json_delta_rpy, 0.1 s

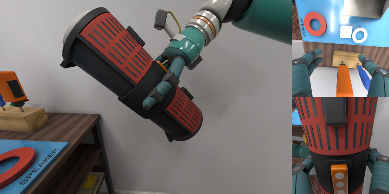R 413 -49 1005, 1 69 -72, 100 -1 0, 104, tips 0 -62 146, 12 59 147, -12 59 147. L 523 417 993, 0 0 -100, 19 98 -1, 92, tips 0 55 146, 12 -54 147, -12 -54 147. Base. Head -9 23. Camera 200 -15 1078, 91 -15 -39, -16 -99 0

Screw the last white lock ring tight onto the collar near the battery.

{"right": {"grip": 0.71}, "left": {"position": {"x": -3.7, "y": 14.9, "z": -21.0}, "rotation": {"roll": 0.0, "pitch": 0.3, "yaw": 8.4}, "grip": 0.74}}
